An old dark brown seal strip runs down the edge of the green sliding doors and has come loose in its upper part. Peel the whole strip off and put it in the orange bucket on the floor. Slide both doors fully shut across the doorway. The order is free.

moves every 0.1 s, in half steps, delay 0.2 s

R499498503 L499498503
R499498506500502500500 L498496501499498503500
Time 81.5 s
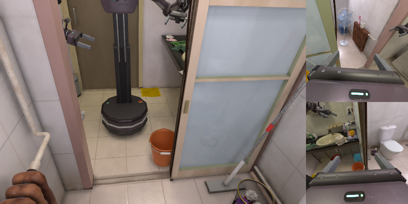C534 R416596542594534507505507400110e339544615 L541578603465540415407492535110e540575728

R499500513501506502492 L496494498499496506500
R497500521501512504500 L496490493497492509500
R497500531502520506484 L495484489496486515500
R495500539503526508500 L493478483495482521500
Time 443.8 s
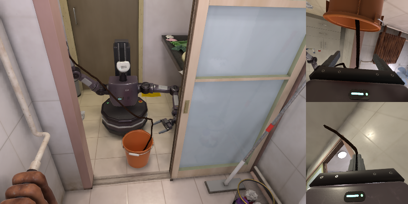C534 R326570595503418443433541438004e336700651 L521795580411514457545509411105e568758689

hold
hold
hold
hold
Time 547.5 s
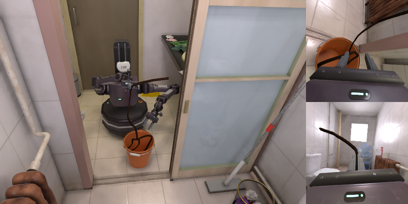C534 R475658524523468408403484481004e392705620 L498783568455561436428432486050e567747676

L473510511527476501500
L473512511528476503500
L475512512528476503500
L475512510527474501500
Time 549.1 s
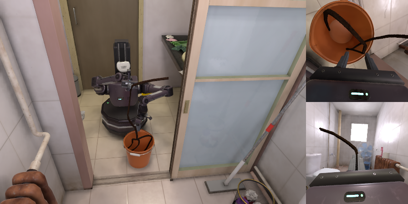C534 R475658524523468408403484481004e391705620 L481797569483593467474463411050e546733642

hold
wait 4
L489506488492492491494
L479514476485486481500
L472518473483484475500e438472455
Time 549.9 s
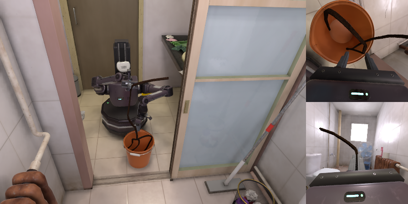C534 R475658524523468408403483481004e392704620 L480798568486592464475462411050e545732641

L475516474485484471500e421458455
L476514475489482469500e397450454
L478514479494482470500e385454459
L488506486498490479500e424474477
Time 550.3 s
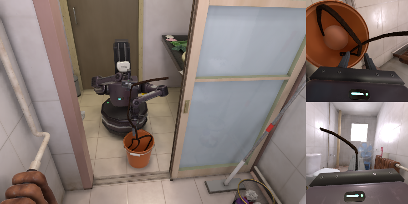C534 R475658524523468408403484481004e391704620 L474802562510589455477458412044e528724631

hold
L498500501
hold
hold
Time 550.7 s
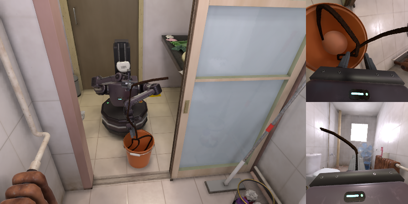C534 R475658524523468408403484481004e391704620 L473803560520587455478459412044e518720628

L501498502
hold
hold
hold
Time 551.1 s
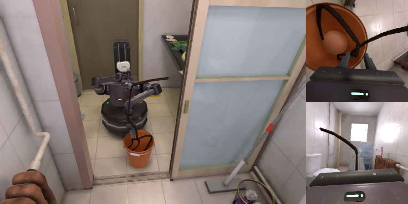C534 R475658524523468408403484481004e391704620 L473803560520587455478459412044e518720628

hold
hold
hold
hold
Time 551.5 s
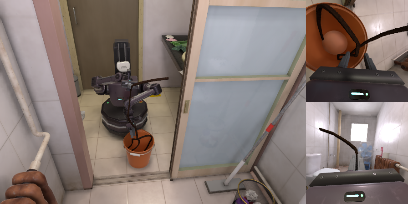C534 R475658524523468408403484481004e391704620 L473803560520587455478459412044e518720628

L500500500
L504510495
L509520489
L513524487
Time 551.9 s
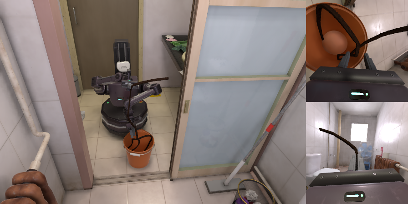C534 R475658524523468408403484481004e391704620 L473804560520587455478459412044e518721628

L510522486
L510522486
L509520489
L506512494
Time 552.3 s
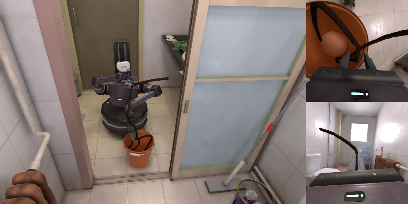C534 R475658524523468408403484481004e391704620 L476810556520587455478459412044e519724627

hold
L500498500
L500498500500500500460
L500498500500500500460
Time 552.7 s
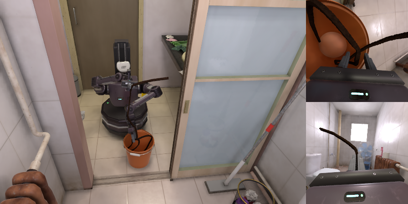C534 R475658524523468408403484481004e391704620 L476811556520587455477459412044e519725626

L499498503500500500460
hold
hold
L500498500497500499465
hold
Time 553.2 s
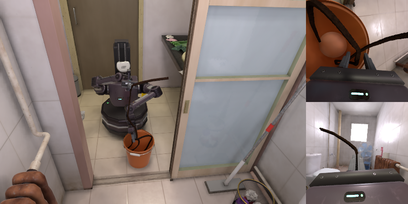C534 R475658524523468408403484481004e391704620 L476811556520587455478459412028e519725626

L500498500500500500500
hold
hold
hold
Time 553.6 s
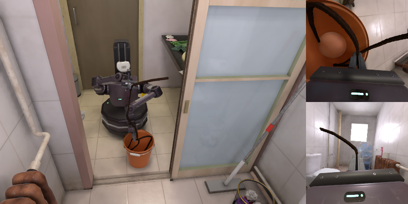C534 R475658524523468408403484481004e391704620 L477811555520587454478458412004e519725626

hold
hold
hold
hold
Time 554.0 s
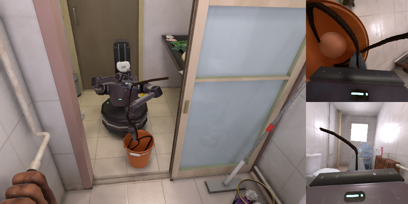C534 R475658524523468408403484481004e391704620 L476811555520587454478459412004e519725626

hold
hold
hold
hold
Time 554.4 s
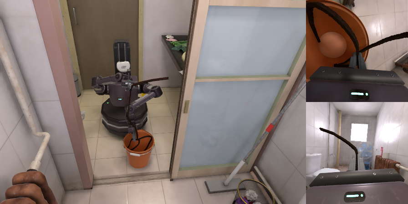C534 R475658524523468408403484481004e391704620 L476811555520587454477459412004e519725626

hold
hold
hold
hold
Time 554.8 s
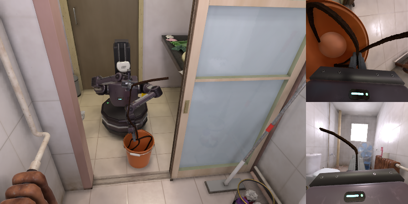C534 R475658524523468408403484481004e391704620 L476811555520587454477459412004e519725626

hold
hold
hold
L505504514505512497500
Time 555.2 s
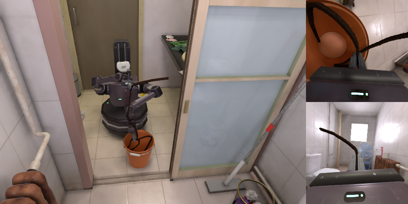C534 R475658524523468408403484481004e391704620 L476811555520587454477459412004e519725626

L512508525510526493500
L515510529510530490500
L515510529510530490500e522492514
L515510529510532490500
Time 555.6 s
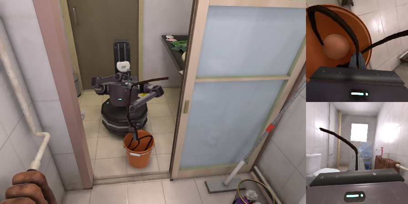C534 R475658524523468408403484481004e391704620 L478813560517588456463464414004e523725628

L515510529512532492500
L516510530512530492500
L515510529509532492500
L515510529509532492500
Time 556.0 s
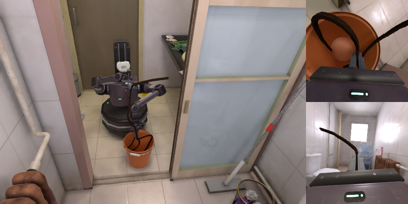C534 R475658524523468408403484481004e391704620 L482816566513591460442474423004e529723632

L515510529510532490500
L515510529510532493500
L515510529510532493500
L515510529509532492500e516494516
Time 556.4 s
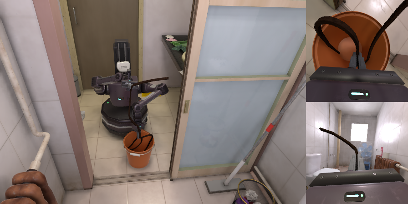C534 R475658524523468408403484481004e391704620 L485818572509593464423483438004e535723636

L515508529509532492500
L517508529509532492500
L515512526507528493500e522514511
L513518508501506497500e519528499
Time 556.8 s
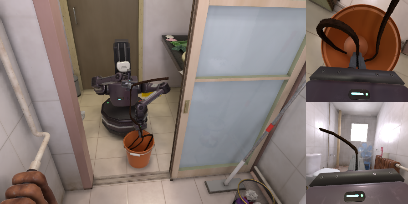C534 R475658524523468408403484481004e391704620 L489820578506595468410491458004e539723640

L512524492493482500500e505530487
L510528483488472501500e495524482
L508528483487472502500e489520481
L510528483488472501500
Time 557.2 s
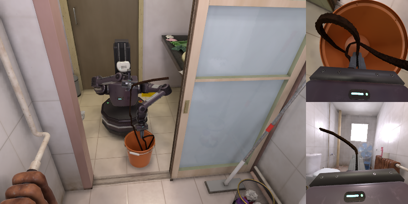C534 R475658524523468408403484481004e391704620 L491826578509593465413490452004e541728638

L510526483488472501500
L510528483486470500500
L510528483486470500500
L512526485488472501500
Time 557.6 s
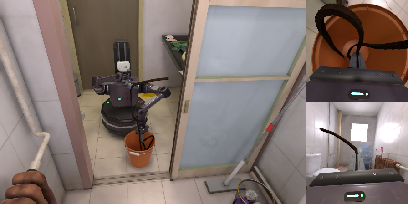C534 R475658524523468408403484481004e391704620 L494832574516590459425484436004e538732634

L512526485488472501500
L509528484486472500500
L509528484486472500500
L512526485486472500500
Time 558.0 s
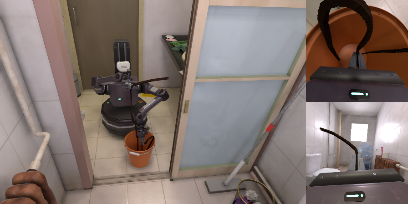C534 R475658524523468408403484481004e391704620 L496839570525586455440477423004e534738629

L512526485487472499500
L512526485487472499500e468526478
L512526485487474499500e465526477
L512526485486474500500
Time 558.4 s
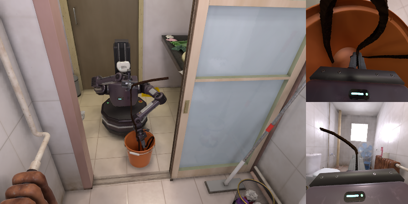C534 R475658524523468408403484481004e391704620 L499845567535581453457469415004e527743624

L511526488487474499500
L506516494492484498500
hold
hold
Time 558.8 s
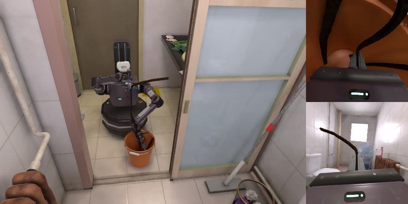C534 R475658524523468408403484481004e391704620 L501850564544577453471462412004e522749621

hold
hold
hold
L502498499
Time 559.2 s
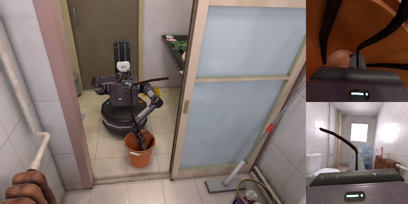C534 R475658524523468408403484481004e391704620 L501850564544576453471462412004e522749621

hold
hold
hold
hold
